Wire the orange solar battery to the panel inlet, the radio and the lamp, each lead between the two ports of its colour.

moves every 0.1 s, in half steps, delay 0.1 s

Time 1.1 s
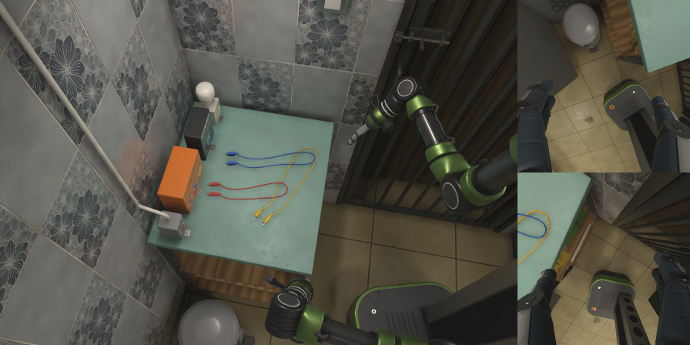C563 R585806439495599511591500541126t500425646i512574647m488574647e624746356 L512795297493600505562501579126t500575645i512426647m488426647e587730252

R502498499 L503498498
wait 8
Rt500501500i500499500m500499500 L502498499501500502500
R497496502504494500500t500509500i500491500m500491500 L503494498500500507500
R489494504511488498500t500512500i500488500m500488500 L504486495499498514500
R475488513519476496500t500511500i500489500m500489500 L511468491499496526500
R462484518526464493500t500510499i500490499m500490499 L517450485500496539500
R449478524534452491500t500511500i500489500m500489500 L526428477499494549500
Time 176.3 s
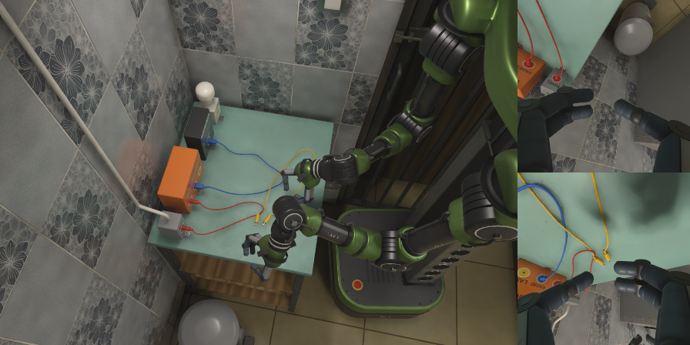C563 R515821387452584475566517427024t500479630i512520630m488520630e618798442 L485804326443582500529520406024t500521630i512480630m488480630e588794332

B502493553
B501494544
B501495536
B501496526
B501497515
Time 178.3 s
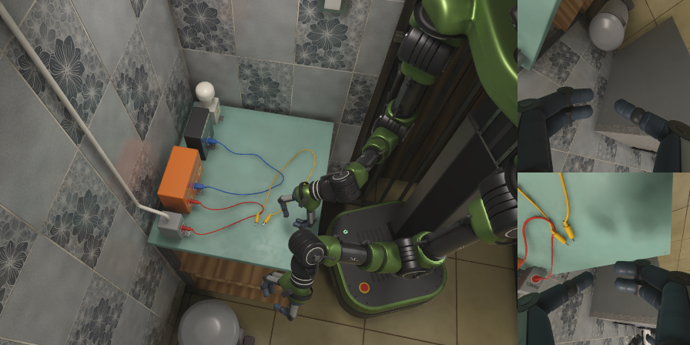C563 R515821367458584466580517443024t500479630i512520630m488520630e605798442 L499804301445582488548520414024t500521630i512480630m488480630e598794328

E437502
hold
hold
hold
hold
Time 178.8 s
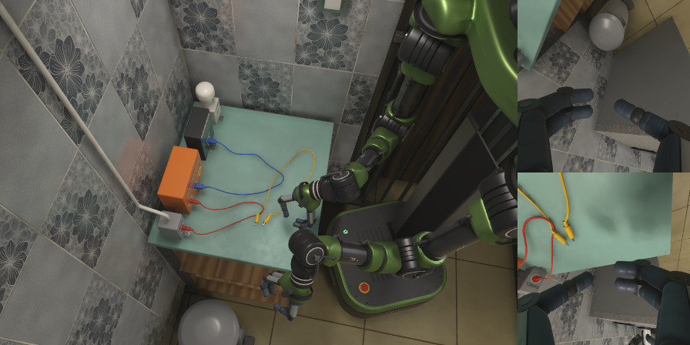C563 R516821367458584466580517443024t500479630i512520630m488520630e605798442 L499804301445582488548520414024t500521630i512480630m488480630e598794328

hold
hold
R494500508
R483502518503502501500
R467508534505504503500
R454516547509506501500
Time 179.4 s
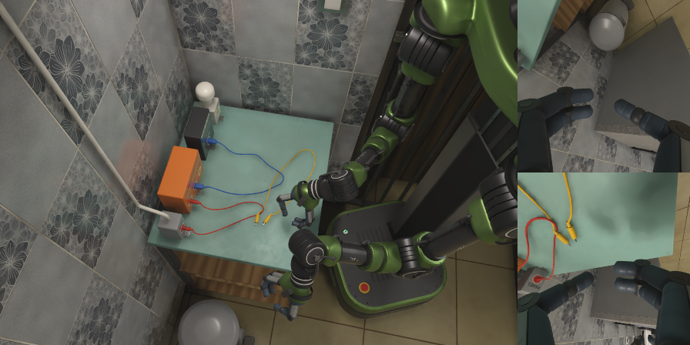C563 R514821368458584466580517442024t500479630i512520630m488520630e605798442 L499804301445582488548520414024t500521630i512480630m488480630e598794328

R446526554513506500500
R446532554514506498500
R457532543513504496500
R472526530510504492500
R488516514
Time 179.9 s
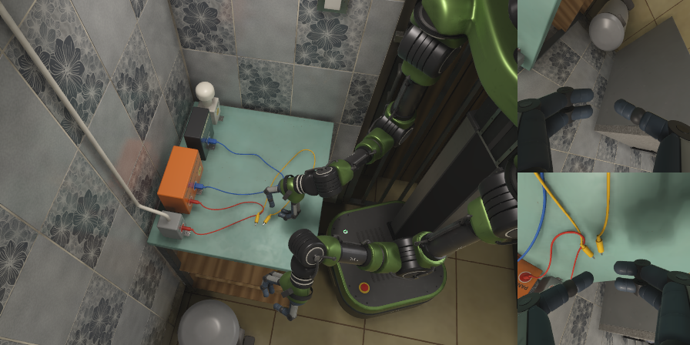C563 R503827378458587475578521441024t500479630i512520630m488520630e604798440 L499804301445582488548520414024t500521630i512480630m488480630e598794328

hold
hold
hold
R498504501503500497500
R496510499504500492500
R491520499507500483500
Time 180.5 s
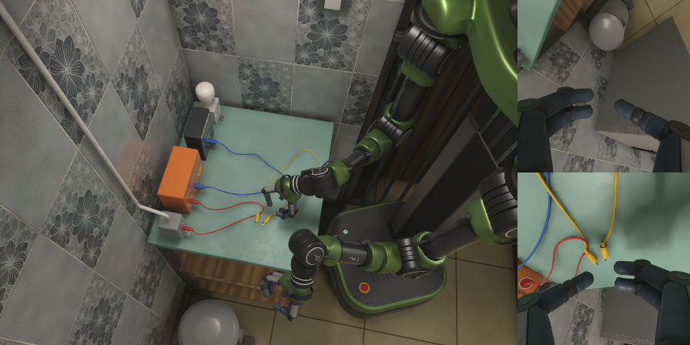C563 R502829379460589478578520441024t500479630i512520630m488520630e602798438 L499804301445582488548520414024t500521630i512480630m488480630e598794328

R489528497509500476500
R484538495513500468500
R481546494513500464500
R482548495513498464500
R484546497512498467500
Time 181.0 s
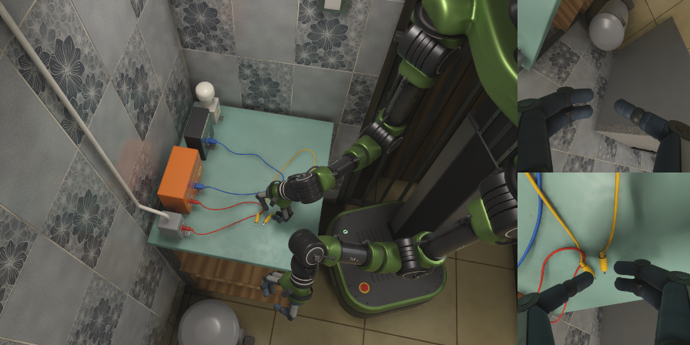C563 R499837379478596485581509442024t500479630i512520630m488520630e594797431 L499804301445582488548520414024t500521630i512480630m488480630e598794328

R489542497509500476500
R493538498505500484500
R497532499
R500524500501500497500
R503516501
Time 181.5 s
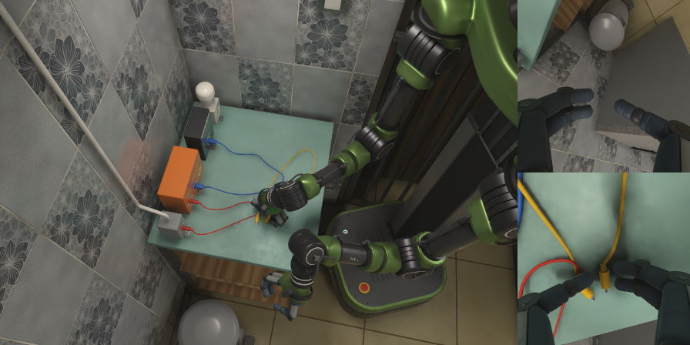C563 R498846378493599490582500443024t500479630i512520630m488520630e585796425 L499804301445582488548520414024t500521630i512480630m488480630e598794328

R503510501
R503510501t500499500
hold
Ri500500501
hold
Rt500498502i500500502
hold
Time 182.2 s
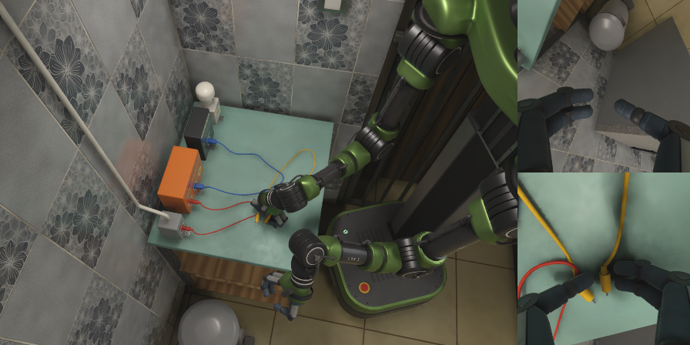C563 R497846378493599490582500443023t500480628i512520630m488520630e585796425 L499804301445582488548520414024t500521630i512480630m488480630e598794328

Rt500503501i500496501m500495500
R503506501
Rt500504501i500496501
R504504501t500504501i500496501m500495500
R504502501i500496501m500495500
R504498501t500504501i500496501
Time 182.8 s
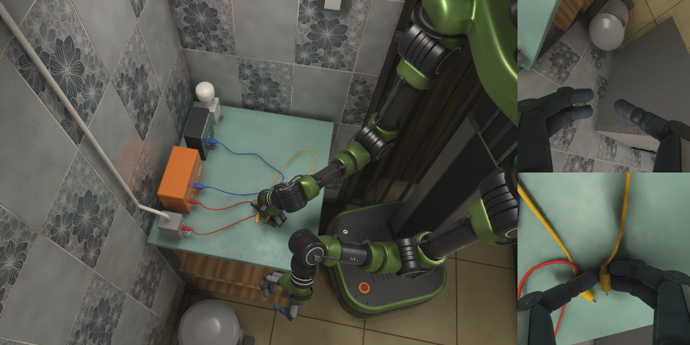C563 R497846378493599490582500443013t500484629i512515630m488514630e585796425 L499804301445582488548520414024t500521630i512480630m488480630e598794328

R505488503499500503500t500504501i500496501m500495501
R504474507496500508500t500504500i500495500m500495500
R503456516494500519500t500499500i500495500m500500499
R500442532489500531500i500494499m500501499
R497440554488502540500t500503498i500498498m500497498
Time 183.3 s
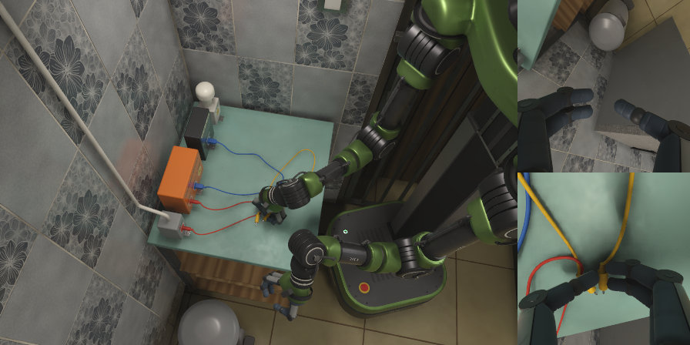C563 R497842379487598488582504443007t500486630i512510631m488511631e587796427 L499804301445582488548520414024t500521630i512480630m488480630e598794328

R491442576488504546500t500506497i500498497m500495498
R488450599492510545500t500507497
R483458615493516538500i500497498
R480468625495528529500t500504498i500496498m500497499
R475478630492538521500t500504498i500495497
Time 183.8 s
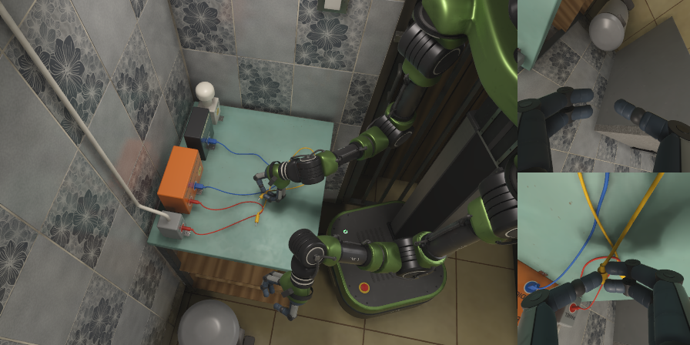C563 R494831397458589483574523437002t500490628i512511631m488507629e603798438 L499804301445582488548520414024t500521630i512480630m488480630e598794328

R473486631490548516500t500505498i500494497m500497500
R473490631489554510500t500505497i500493496m500498499
R472492631487558506500t500506497i500492496m500498499
R470496632486558502500i500491495m500498499
R467500631485558499500t500506497m500498499
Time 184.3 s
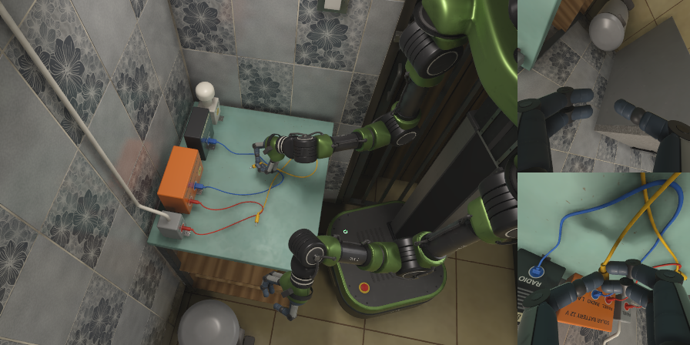C563 R488828425446584493546522414000t500491627i512511632m488503628e608798440 L499804301445582488548520414024t500521630i512480630m488480630e598794328

R465502629484558497500t500507496i500490494m500498499
R463504630483558493500
R461506631480558490500
R456510628479552486500
R451512628479544482500
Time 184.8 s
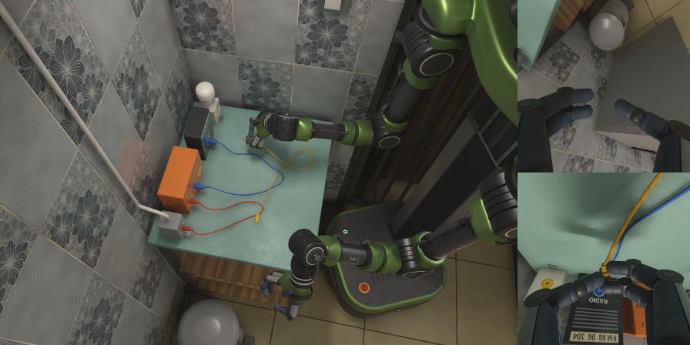C563 R480829452449586504507509401000t500492627i512512632m488502627e597798437 L499804301445582488548520414024t500521630i512480630m488480630e598794328

R448516622479534475500
R443520615477522468500
R440522600475510462500
R443520582474502460500
R454516559476498464500
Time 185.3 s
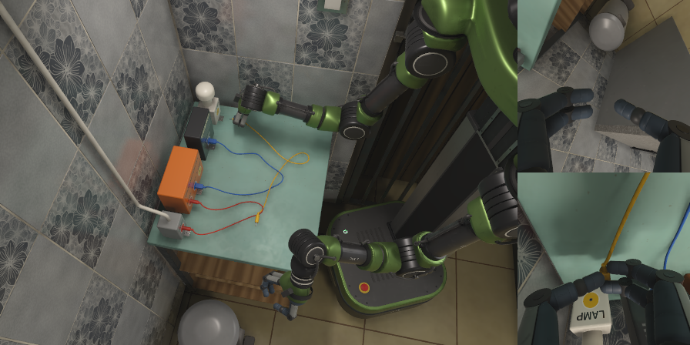C563 R468834476469595497488493401000t500492627i512512632m488502627e571793443 L499804301445582488548520414024t500521630i512480630m488480630e598794328

R468510538481496473500
R481506519486496483500
R494500506493498492500
R500498500t500504498i500491495m500500501
Rt500501500i500493497m500502502
